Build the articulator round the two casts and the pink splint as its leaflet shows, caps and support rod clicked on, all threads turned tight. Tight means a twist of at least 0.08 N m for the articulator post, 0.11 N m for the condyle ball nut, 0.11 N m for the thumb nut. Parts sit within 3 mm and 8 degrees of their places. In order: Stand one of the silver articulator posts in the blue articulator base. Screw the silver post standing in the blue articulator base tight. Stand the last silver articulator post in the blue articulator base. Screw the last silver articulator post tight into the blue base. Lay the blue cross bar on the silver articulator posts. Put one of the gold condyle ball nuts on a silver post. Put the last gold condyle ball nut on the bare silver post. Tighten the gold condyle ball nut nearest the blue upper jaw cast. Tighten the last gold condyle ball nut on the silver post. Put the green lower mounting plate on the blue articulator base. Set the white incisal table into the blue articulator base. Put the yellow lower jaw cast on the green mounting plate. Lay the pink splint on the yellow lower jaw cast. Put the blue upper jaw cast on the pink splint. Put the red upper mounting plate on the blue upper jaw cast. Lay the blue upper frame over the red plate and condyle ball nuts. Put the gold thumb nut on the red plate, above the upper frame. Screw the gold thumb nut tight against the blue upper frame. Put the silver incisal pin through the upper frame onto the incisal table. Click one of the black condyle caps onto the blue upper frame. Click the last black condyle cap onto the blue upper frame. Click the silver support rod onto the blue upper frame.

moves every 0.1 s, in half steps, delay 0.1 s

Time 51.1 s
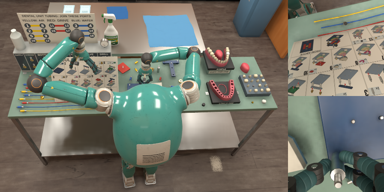C554 R530837522500600500401500516007t500488645i512512646m488511646e603777532 L438774491500600500402500519126t500575645i512426647m488426647e394742436

R499498498500574500500i500483493m500483493e498498501
R499498498500594500500t500522488i500483492m500483492
R499498498500604500500i500482492m500482492
R497498499500604500500t500523488
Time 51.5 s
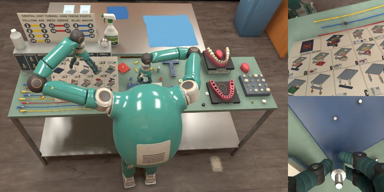C554 R529837521500600500424500565006t500488644i512511646m488511646e603777532 L438774491500600500402500519126t500575645i512426647m488426647e394742436

R497498499500604500500
R497498499500604500500
R497498499500606500500
R497498499500606500500e499500498
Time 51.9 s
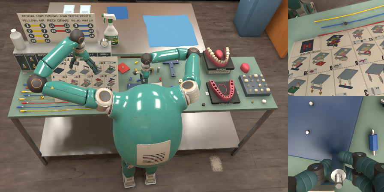C554 R529837521500600501491500600005t500488644i512511646m488510646e602779532 L438774491500600500402500519126t500575645i512426647m488426647e394742436

R497498499498606501500t500522489i500484493m500483492
R498498501498604501500
R498498501500604500500
R498498501500606500500t500520489m500484492
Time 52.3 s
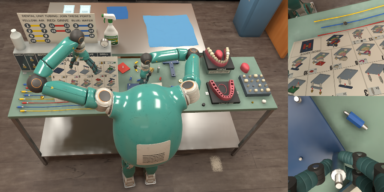C554 R529837521500600500571500571005t500488645i512511646m488511646e602780532 L438774491500600499402500519126t500575645i512426647m488426647e394742436

R498498501500606500500
R498498501500606500500t500519490i500485493m500485493
R499498503500604500500
R499498503500604500500
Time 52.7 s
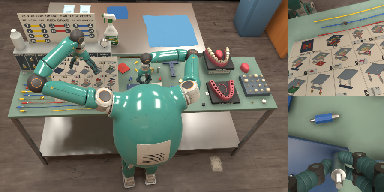C554 R528837522500600500600500500006t500488645i512511646m488511646e602782532 L438774491500600500402500519126t500575645i512426647m488426647e394742436

R501498502500604500500e498502501
R501498502500604500500
R501498502500606500500
R500498500500604500500
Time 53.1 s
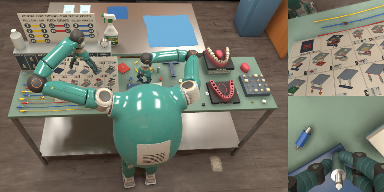C554 R528837522500600500578500438006t500488645i512511646m488511646e602784532 L438774491500600499402500519126t500575645i512426647m488426647e394742436

R502498499500606500500
R502498499500604500500
R502498499500604500500
R502498499500606500500
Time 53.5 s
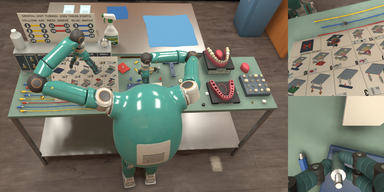C554 R529837522500600500502500400006t500488645i512511646m488511646e602786531 L438774491500600500402500519126t500575645i512426647m488426647e394742436

R502498499500606500500e502504499
R499498498500598500500i500487494m500483492
R499498498500562500500i500490495
R497498499500524500500
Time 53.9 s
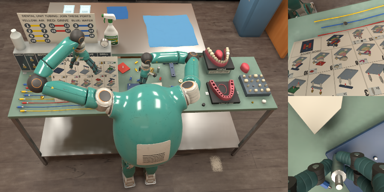C554 R530838522500600500443500418004t500488645i512506644m488513646e603787531 L438774491500600500402500519126t500575645i512426647m488426647e394742436

Ri500495498m500481492
hold
Rt500514493i500496498m500485494
R496498500501502502500t500505498i500499499m500495498
Rt500499500i500501500m500501500
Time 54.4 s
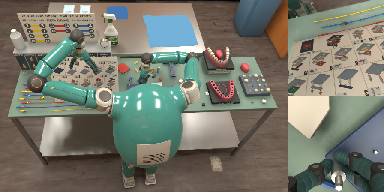C554 R530838522500600500439500420005t500488645i512506645m488513647e603788531 L438774491500600500402500519126t500575645i512426647m488426647e394742436

R498498501500500500500t500498500i500502500m500502500
Rt500497500i500504500m500503500
Rt500496500i500505500m500504500
Rt500492500i500514501m500507500
Rt500494501i500517502m500505500
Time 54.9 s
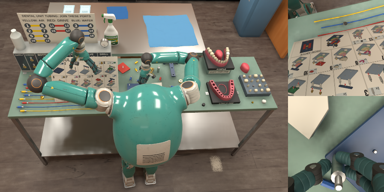C554 R530837522500600500439500421013t500483645i512509645m488517647e603787531 L438774491500600500402500519126t500575645i512426647m488426647e394742436

R498498501500498500500i500515502
R500484500500496500500t500498500i500505501
R500468500500494500500t500499500
R500450500500492500500i500498500
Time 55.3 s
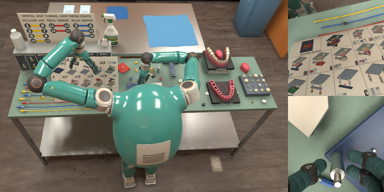C554 R529834522500600500441500419027t500478645i512523647m488522647e602785531 L438774491500600500402500519126t500575645i512426647m488426647e394742436

R495440499498488501500i500498500
R473448490500476504500
R449468479503462510500
R427494468504450516500
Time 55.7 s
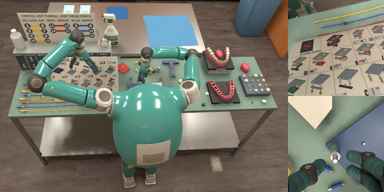C554 R525824521497600501453499412027t500478645i512521646m488522647e598780533 L438774491500600500402500519126t500575645i512426647m488426647e394742436

R412514463505444518500
R409526462506442519500
R413530465506446519500
R430536473503462514500
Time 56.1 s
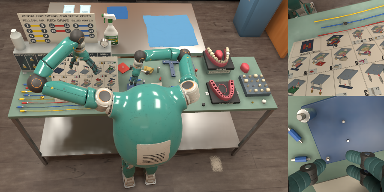C554 R504828512483598501497500400027t500478645i512521646m488522647e584785533 L438774491500600499402500519126t500575645i512426647m488426647e394742436

R450540485502480508500
R464542493
R476538498
R488524500
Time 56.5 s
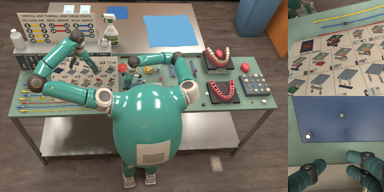C554 R496836510480598500506501400027t500478645i512521646m488522647e578791531 L438774491500600500402500519126t500575645i512426647m488426647e394742436

R496508500
hold
hold
R497512502
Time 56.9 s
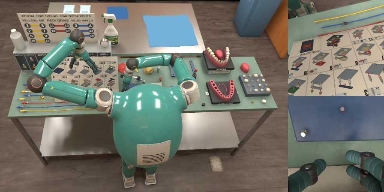C554 R495838511479598500505501400027t500478645i512521646m488522647e578791531 L438774491500600500402500519126t500575645i512426647m488426647e394742436

R494526501498500501500
R496530500
R500524500
R509514500
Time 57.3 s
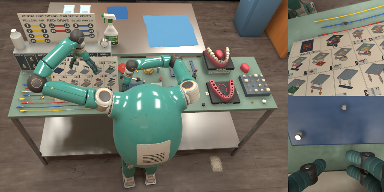C554 R494843511479598499505500400027t500478645i512521646m488522647e578794530 L438774491500600500402500519126t500575645i512426647m488426647e394742436

R516506500
R522502501
R522500501
R526502501
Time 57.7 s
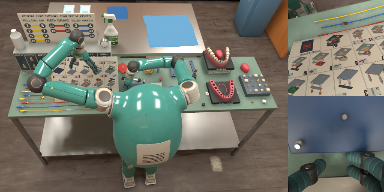C554 R497844511478598499505500400027t500478645i512521647m488522647e581795531 L437774491500600500402500519126t500575645i512426647m488426647e394742436

R529502502501498497500
R531502501
R531502501
hold
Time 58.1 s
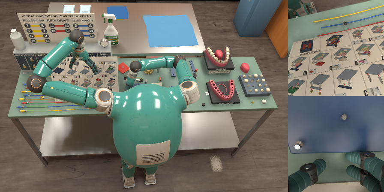C554 R501844511478598500505501400027t500478645i512521647m488522647e585795531 L437774491500600500402500519126t500575645i512426647m488426647e394742436

hold
R504492500500498496500
R498480501500496491500
R499466505503482485500
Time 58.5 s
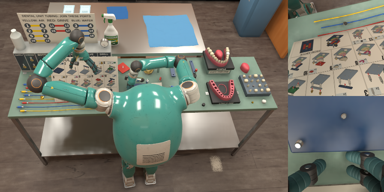C554 R502841511483598499507500400027t500478645i512521647m488522647e584793531 L438774491500600500402500519126t500575645i512426647m488426647e394742436

R500458509504466479500
R501458511505458476500
R503464510503460477500
R503478505503476485500
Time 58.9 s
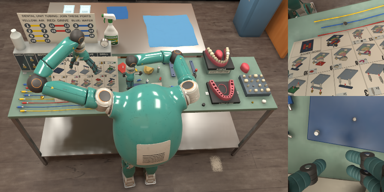C554 R502834513497600499533500405027t500478645i512521647m488522647e575783532 L437774491500600500402500519126t500575645i512426647m488426647e394742436

R501492502501490495500
hold
hold
R520492519500476500500t500501500m500499500
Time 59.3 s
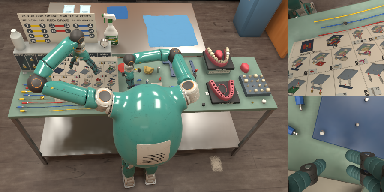C554 R503832513500600500537500407027t500478645i512521647m488522647e574782532 L438774491500600500402500519126t500575645i512426647m488426647e394742436

R541486536500452500500t500505499i500496499m500496499
R555482544500438500500t500501500i500499500m500499500
R555484544500434500500t500506499i500495499m500495499
R556482546500432500500t500499500i500500501m500499500
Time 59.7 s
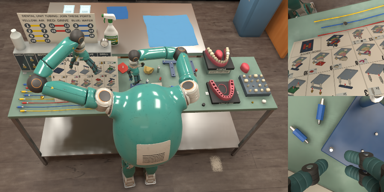C554 R513829522500600500571500430022t500481645i512519646m488519646e586779534 L438774491500600500402500519126t500575645i512426647m488426647e394742436

R556482546500432500500
R557482548500432500500m500501500
R557486548500432500500i500501500
R557488548500430500500
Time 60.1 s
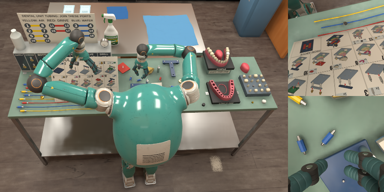C554 R526825532500600500596500473022t500480645i512519647m488519646e600776533 L438774491500600500402500519126t500575645i512426647m488426647e394742436

R557490548500432500500
R557492548500432500500
R557496548500430500500
R558498550500430500500
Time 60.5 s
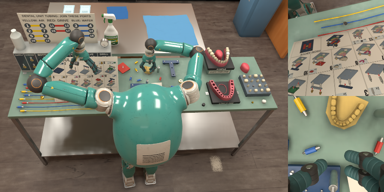C554 R538824542500600500597500524023t500479645i512519647m488519646e611774530 L438774491500600500402500519126t500575645i512426647m488426647e394742436

R558500550500432500500
R557500548502432499500
R556502546502432499500
R553500544500438500500
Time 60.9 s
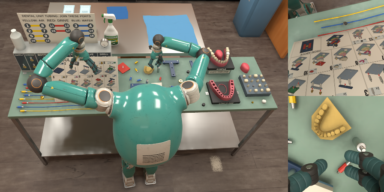C554 R551824552500600500573500568023t500479645i512520647m488519646e620774527 L438774491500600500402500519126t500575645i512426647m488426647e394742436

R544500537500448500500
R526500522500468500500
hold
hold
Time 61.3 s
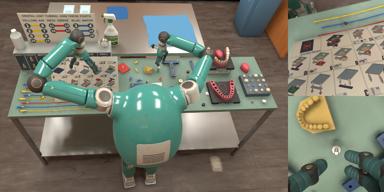C554 R557824557500600499554501584023t500479645i512520647m488519646e623773525 L438774491500600500402500519126t500575645i512426647m488426647e394742436

hold
R496518500
R493536500503500501500
R493544500
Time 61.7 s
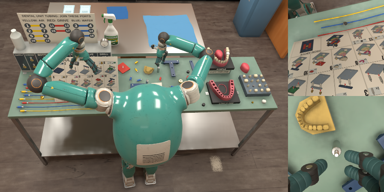C554 R556827557500600500555500584023t500479645i512520647m488519646e623775525 L438774491500600500402500519126t500575645i512426647m488426647e394742436

R497542499
R500542500
R500540500
R500540500
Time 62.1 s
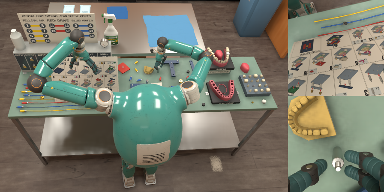C554 R556836557500600500554500584023t500479645i512520647m488519646e623780525 L438774491500600500402500519126t500575645i512426647m488426647e394742436

R500534500
R500520500
hold
R500500500
